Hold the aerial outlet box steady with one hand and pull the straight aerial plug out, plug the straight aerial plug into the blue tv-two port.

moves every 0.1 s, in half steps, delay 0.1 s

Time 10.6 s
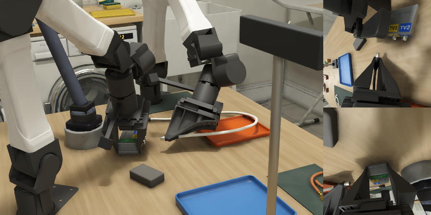C521 R473609477501590543400498507049 L499600471458566437499569572012

R451558400454504522500 L469528549548510510500
R456552414460504519500 L480518535536504500500
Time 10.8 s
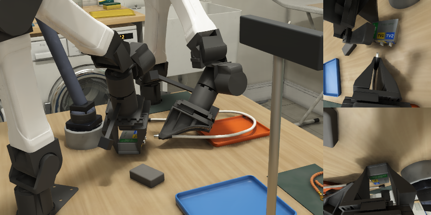C521 R474608477504590543400500508049 L494603478448572454499554584012

R454556420461502520500 L482510526521504496500
R454556420464502520500 L486506512506500499500
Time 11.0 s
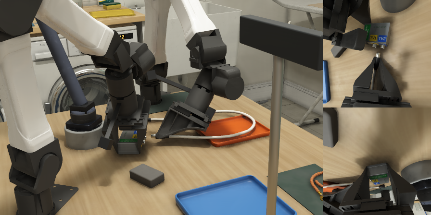C521 R475607477505590543400501508049 L492605482448576462500545589012

R454556420 L486502502494498501500
L487498500492498501500
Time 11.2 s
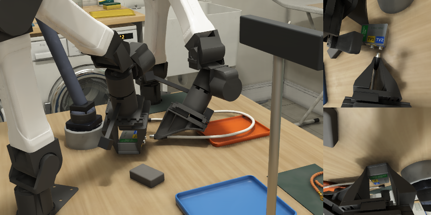C521 R475607477505590544400501509049 L491605482448577463500544590012

L490494500
hold
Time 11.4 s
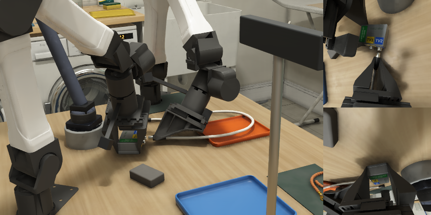C521 R475607477505590544400501508049 L491606482448576461500546589012

hold
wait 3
L490496500496500502500
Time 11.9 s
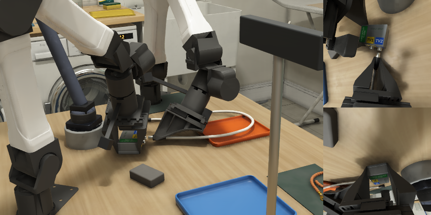C521 R475607477505590544400501508049 L491606482448576460500546589012

L487496500493500502500
R454556420463502521500 L486496502493500502500
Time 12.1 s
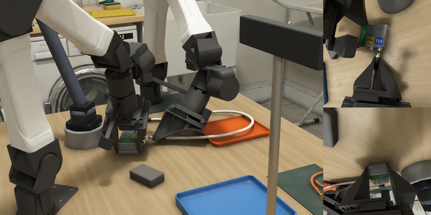C521 R475607477505590544400501508049 L490606482448576460500547588012

L486494502493498502500
L483494502495500503500
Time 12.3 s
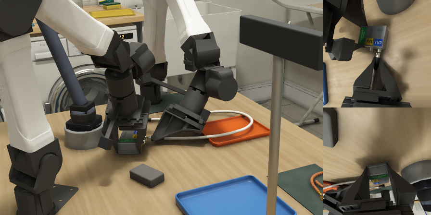C521 R475607477505590543400501509049 L490606482448575459500548588012

R452556422 L481492505498502506500
L476492511501502511500
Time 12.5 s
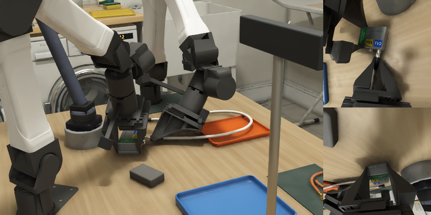C521 R475607477505590543400501509049 L489606482448574458499549587012

L470490515503504512500
L470490515
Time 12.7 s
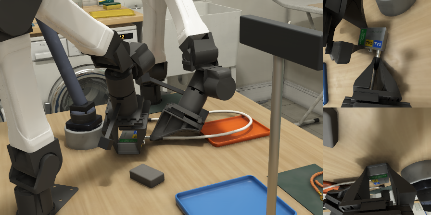C521 R475607477505590543400501508049 L488606483448574458498549587012

L472490513501504511500
hold
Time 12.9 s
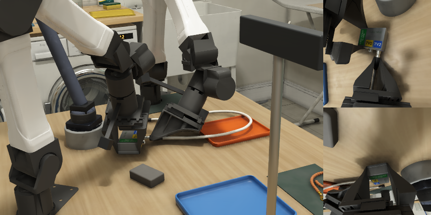C521 R475607477505590543400501508049 L488606483448574457499549587012

hold
R490554416458510505500 L448486527508508522500
R526550409455520490500 L422482543515512532500
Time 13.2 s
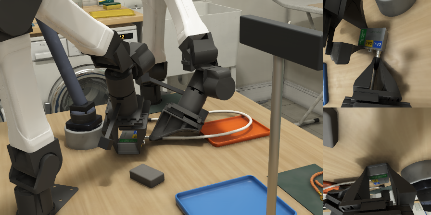C521 R475607477505590543400501508049 L488606483448574457499549587012

R557542405455528477500 L399470560521514547500
R587536400453536463500 L377458578527518560500
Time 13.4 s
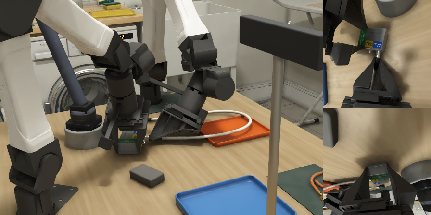C521 R476607476506590543400502509049 L487606483446573458498548588012

R612530397453542453500 L361444592533520572500
R632524395453548443500 L348432605540522582500
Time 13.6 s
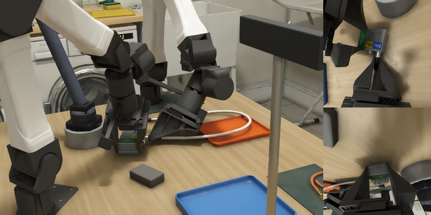C521 R476608476507591542401503510049 L486605483446573458498549587012

R635522397453550440500 L353430605541520583500
R625524400455548444500 L362432597539520577500
R575536409458534467500 L399454570526514554500
R519546418459518493500 L443476539513508526500
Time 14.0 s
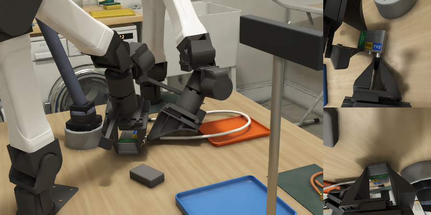C521 R476608475507591541401503510049 L485606484445573458498549587012

R472550422462508513500 L492492507502502501500
R436550424463500527500 L537500476494494482500
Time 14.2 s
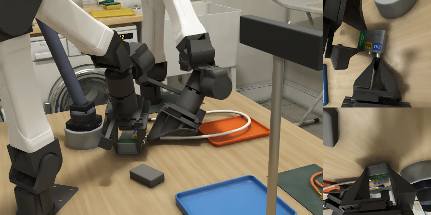C521 R476608476506590542400502509049 L486606483447573457499549587012

R431550423464498530500 L544500471491492480500
R434552419 L541500471
hold
L535498472
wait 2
R456538437471502520500 L527500478493496487500
R475526457483502512500 L517498485496498492500
R492510481492502504500 L506498492498500496500
R503498500501502498526 L497498498500502500510
